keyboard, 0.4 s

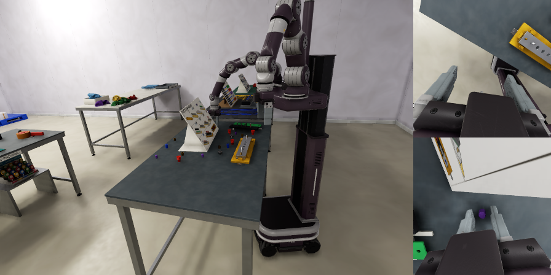R 29 544 1674, -4 99 -13, -95 0 30, 33. L 231 279 894, 0 100 0, -3 0 100, 94. Base. Camera 569, -3 36 93, 100 7 0

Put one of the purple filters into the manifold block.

R> w1 x33
